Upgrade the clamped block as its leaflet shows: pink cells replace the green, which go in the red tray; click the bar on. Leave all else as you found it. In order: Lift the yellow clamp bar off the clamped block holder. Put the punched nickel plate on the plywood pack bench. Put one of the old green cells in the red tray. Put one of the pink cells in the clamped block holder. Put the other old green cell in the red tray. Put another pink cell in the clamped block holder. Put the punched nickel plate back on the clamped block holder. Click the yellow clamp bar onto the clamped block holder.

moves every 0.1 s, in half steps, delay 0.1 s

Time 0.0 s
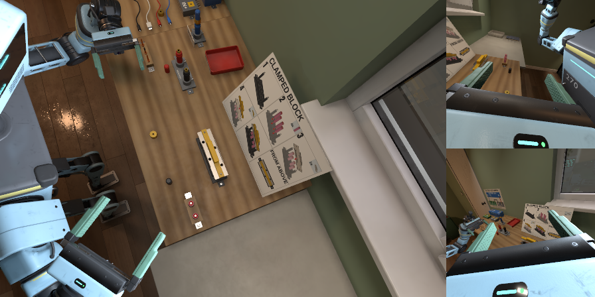C572 R469612256553507584585494447110e434678175 L439666362528512405404503472110e372717418

hold
R499494498 L500494500e498492504
R497480500e500482500 L499480498e492472509
R496462498500500497500e500466500 L497462500502500499500e487450513
R496450498e496452498 L498448501e489438512
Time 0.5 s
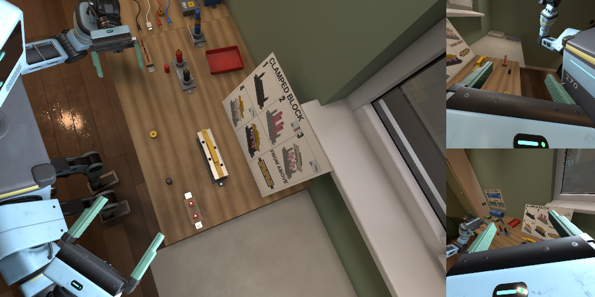C572 R468609255553507584585494447110e434676175 L439662362528512405404503472110e372714419

R497444500e493444495 L500442500e492436509
R497446500e493444495 L500446500e491438508
R499456498e496456498 L500458500e487446503
R501460502e494460499 L500462500e486450499
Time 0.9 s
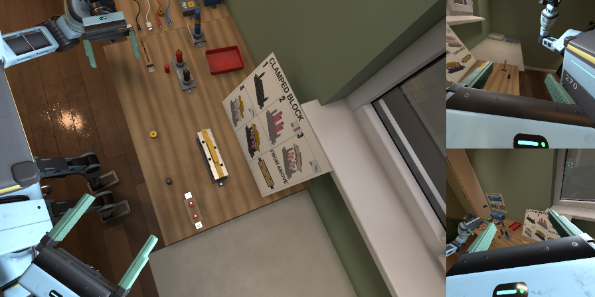C572 R467597255553506584585493447110e433664174 L439650362528512405404503472110e370700421

R504470502e497466503 L500468500e482452497
R507484502500500503500e501482504 L503486500e480464498
R508500504 L504504502498500501500e487486500
hold
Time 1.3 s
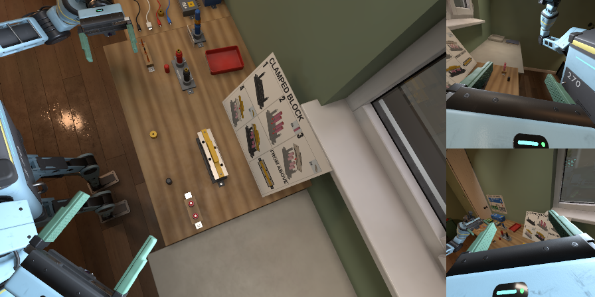C572 R468592255553507584585494447110e432657175 L439645362528512405404503472110e367690420

hold
R496496498
hold
B500499498
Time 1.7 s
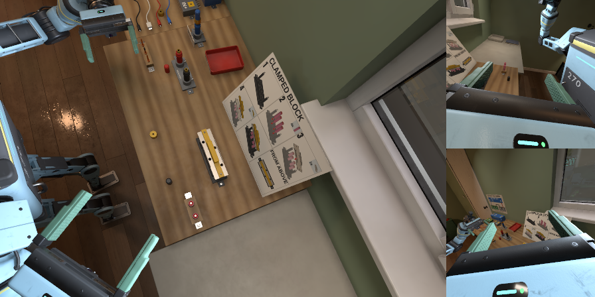C572 R469593256553507584585494447110e433658175 L439646362528512405404503472110e366690420

B501494493
B502487484
B503479476
B504473469
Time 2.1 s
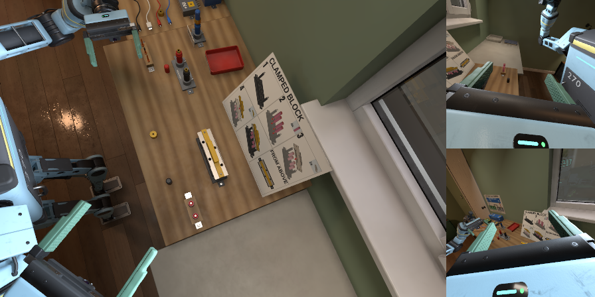C572 R469592249556507583583494444110e431658171 L443646357525511404403503475110e370690418

B505469464
B505468460
B504467460
B504468462
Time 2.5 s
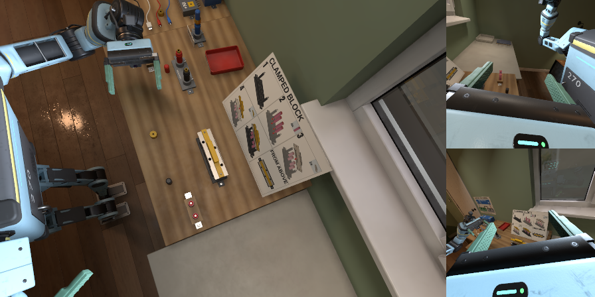C572 R471593224565507576576494435110e425658152 L457646334514512402401503486110e390690404

B504471465
B504476470
B503482478
B502489487
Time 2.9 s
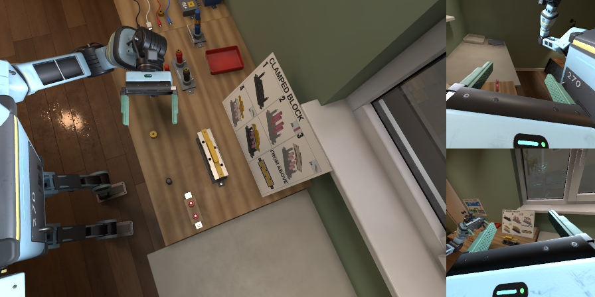C572 R470593201572507569569494428110e416658133 L467646312504512401400503496110e409690388

R498498504
hold
hold
hold
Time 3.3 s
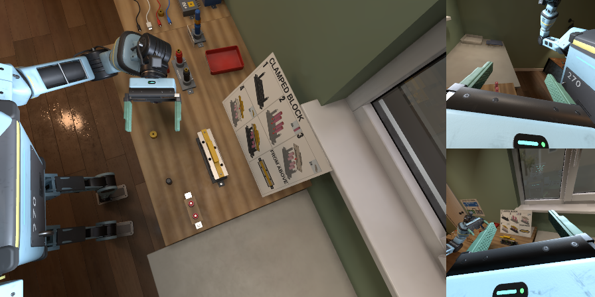C572 R469592198573507568568494427110e414658129 L468646309503512401400503498110e412690384

hold
hold
hold
hold
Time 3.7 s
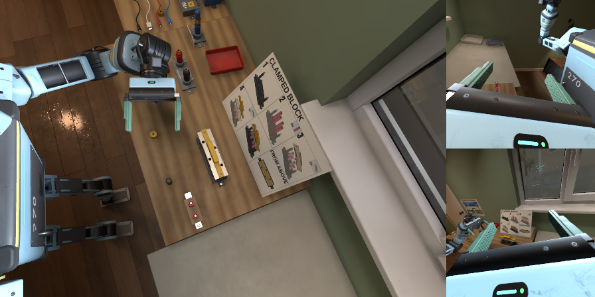C572 R469593198573507568568494427110e414658130 L468646309503512401400503498110e412690384

R504518507503496497500 L505510512504496502497
R510538515508490494500 L512522527511490504491
R516560526511484491500 L520536543518484506500
R519574536515480490500 L523544556522480508493
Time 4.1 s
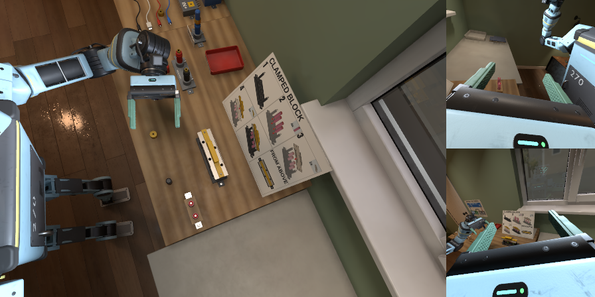C572 R471598200570502572572494430110e417665132 L470649313507517402400501493101e411690386

R522578549519480495500 L525550565526478510500
R524572563521480504496 L526550567526476510494
R525560578520484512500 L525550568526476510500
R525548588519488520495 L525552568529476510493
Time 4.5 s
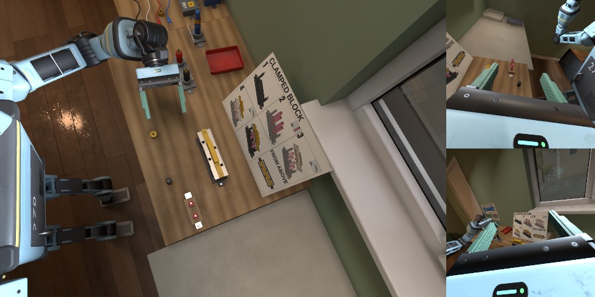C572 R476614212559490580581503441106e422689144 L476659327522536409403497476088e404685394

R523536595517490527500e527502517 L525550568529476510500
R520528597515492531500e542484517 L525550568526476510494
R519520598509496534500e559470522 L523550566526476510500
R519516598504498536497 L522548562528476508495
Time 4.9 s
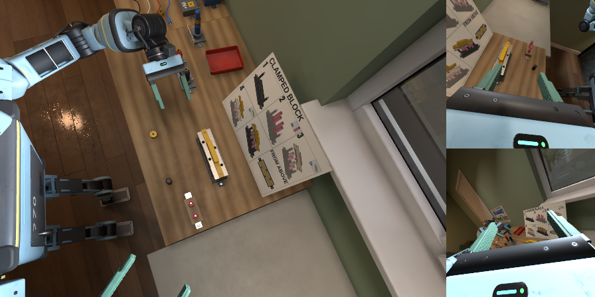C572 R482622233555492583581527449105e427691149 L481671341533555423409496458075e399681400

R517516600502500537500 L519544554525478508500
R517522600498502538500 L514542545521482506500
R516524601494504536500 L509538534511490504500
R516528601489506534500 L506534521504496502500
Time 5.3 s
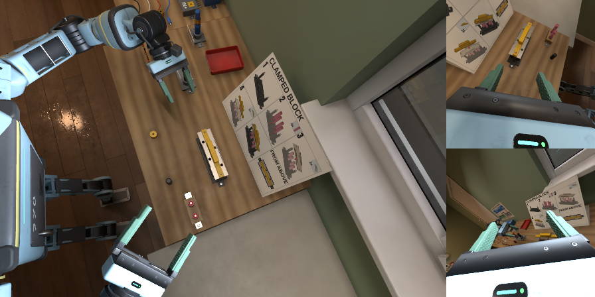C572 R486627255556507583571548448102e445684160 L485680352540568439417500445070e396677402

R513538598484508531500 L503522510
R512548594480508526497
R511556586477510522500
R510564582472512520500
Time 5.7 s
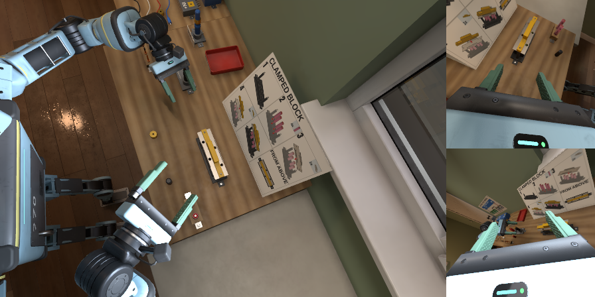C572 R489636276556529578556556439099e459679181 L485684354540569440417500444070e395678403

R510574575469512515500
R509580568466512509500
R507584559467512504500
R506584552467510501500
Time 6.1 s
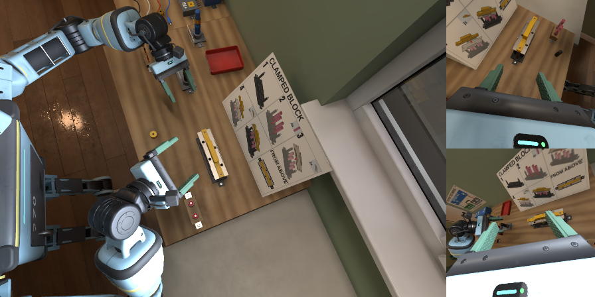C572 R491652292558551563545544422099e465675198 L485684354540569440417500444070e395678403

R507586541466510497500
R505586532465510492500e503490542
R504588530465510492500e509470534
R506586529467510491500e512454534
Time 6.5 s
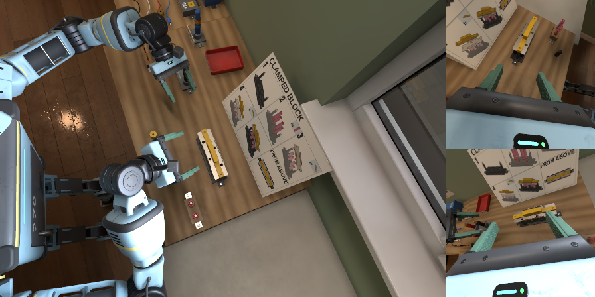C572 R492671301564563543539521410099e466674209 L485684354540569440417500444070e395678403

R512580524470510491500e508460538
R518568522476508493500e504468536
R521550516487504497500e501486523
R522532511e499502508
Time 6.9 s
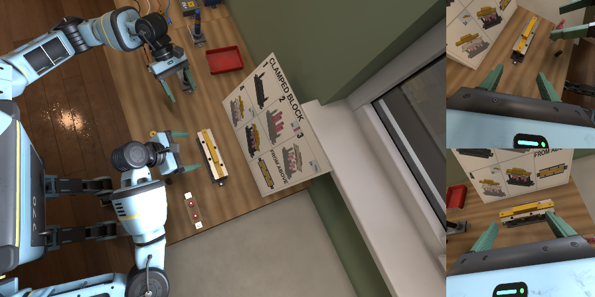C572 R495687306570566525533500406099e468665217 L485684354541569440417500444070e395678403

R514516507
R504506502
hold
hold
hold
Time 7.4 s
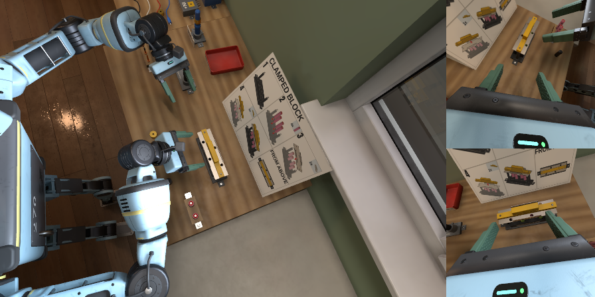C572 R498690307570567525533500406099e467666218 L485684354541569440417500444070e395678403

R514512501498500501497
R529528504
R542540507
R545542507
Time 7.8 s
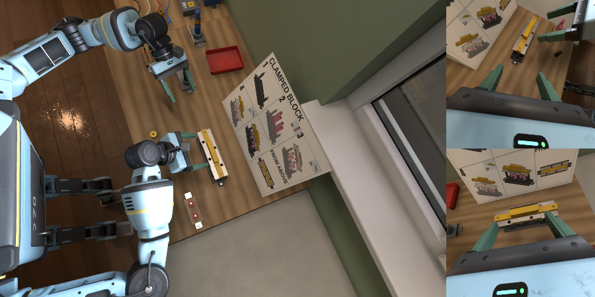C572 R502694308570567524533500406096e467667219 L485684354540569440417500444070e395678403

R542538507
R536532506500500500497
R529528507
R522522508
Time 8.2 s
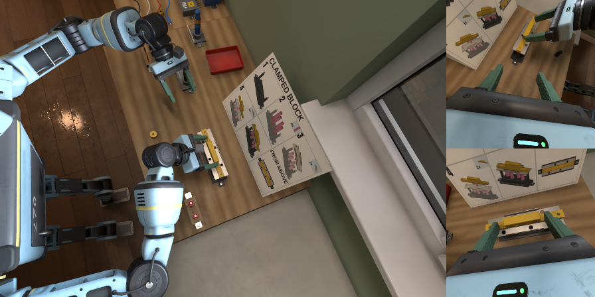C572 R511702309570568524533499406093e466670220 L485684354540569440417500444070e395678403

R511512504
hold
hold
R500500500500500500460
R500500500500500500460
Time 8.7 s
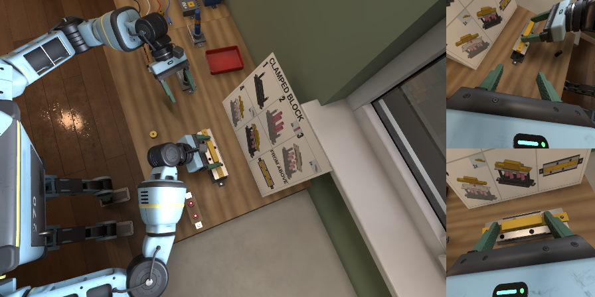C572 R513705310570567524533500406093e466671221 L485684354541569440417500444070e395678403

R500500500500500500460
hold
R500500500500500500460
R500500503500500500460
R500500503500500500490
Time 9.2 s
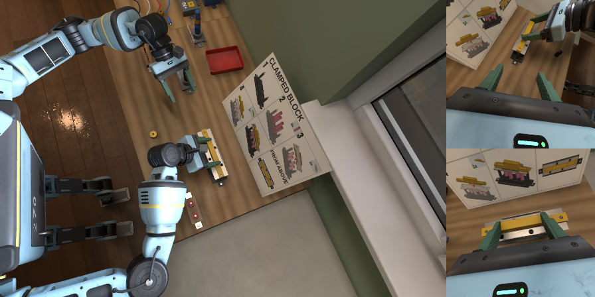C572 R513705310570567524533499406079e466671221 L485684354540569440417500444070e395678403

R500500503502500499490
R500500503500500500490
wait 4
R500490503
R500482503
R500472503
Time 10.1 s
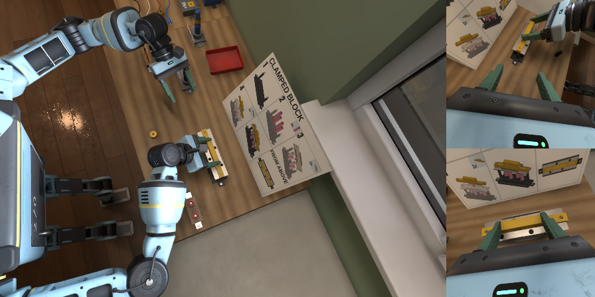C572 R513704310570567524533499406079e466671221 L485684354540569440417500444070e395679403

R500474500
R502476499
R506474492
R517472473502496499500
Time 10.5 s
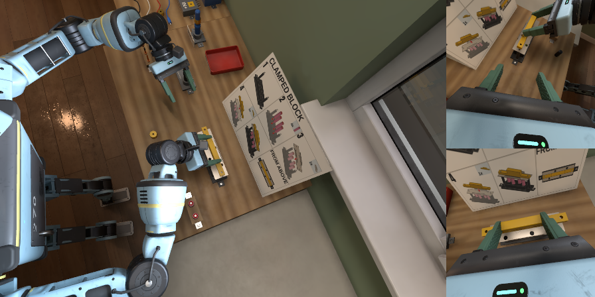C572 R513698310570567524533499406079e466668221 L485684354540569440417500444070e395678403

R528474452502492499500
R541482433500488500500
R549492421501484502500e503488409 L503500497
R554500414501484502500 L512502483500504500500
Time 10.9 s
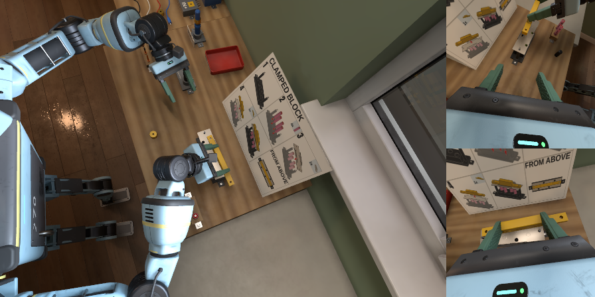C572 R520694299568567529539500408079e468666210 L485684354541569440417500444070e395678403

R554502414500484500500 L522504461500506500500
R553504413500484500500 L537510438500510500500
R553500413502484499500 L548512422500514500500
R554500414502484499500 L553512410502516499500
